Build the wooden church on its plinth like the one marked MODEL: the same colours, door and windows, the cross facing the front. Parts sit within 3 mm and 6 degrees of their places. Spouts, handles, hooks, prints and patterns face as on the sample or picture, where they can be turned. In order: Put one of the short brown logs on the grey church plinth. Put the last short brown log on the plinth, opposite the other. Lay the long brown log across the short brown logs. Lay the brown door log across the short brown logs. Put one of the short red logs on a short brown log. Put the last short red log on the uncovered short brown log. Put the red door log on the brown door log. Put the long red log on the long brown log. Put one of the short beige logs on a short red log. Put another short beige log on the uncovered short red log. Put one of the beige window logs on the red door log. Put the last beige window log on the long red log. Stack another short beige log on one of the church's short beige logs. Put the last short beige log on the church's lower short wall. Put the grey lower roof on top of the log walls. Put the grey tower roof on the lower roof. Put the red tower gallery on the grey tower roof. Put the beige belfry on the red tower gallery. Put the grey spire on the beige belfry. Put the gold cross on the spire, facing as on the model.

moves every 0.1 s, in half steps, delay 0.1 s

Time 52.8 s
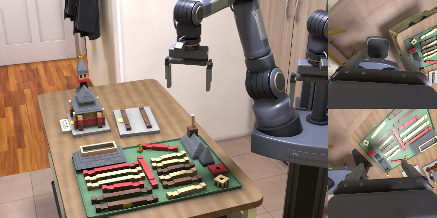C524 R520629574500600500403500525110e567565637 L606630540500600500403500525110e676565574

hold
hold
hold
hold
R500504503500504500500
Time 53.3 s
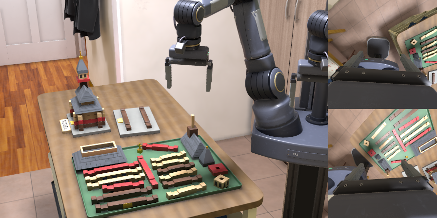C524 R520629574500600500403500525110e567565637 L606630540500600500403500525110e676565574

R498512504500512500460
R495534507500522500460
R494556508500530500460
R491576511500536500500
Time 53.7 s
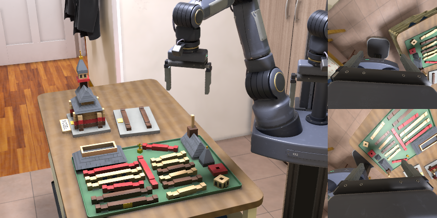C524 R519634575500600500406500535110e566565636 L606631540500600500403500525110e676565574

R491584511499538501460
R490586512499538501460
R490588509500538500460
R488590511500540500465
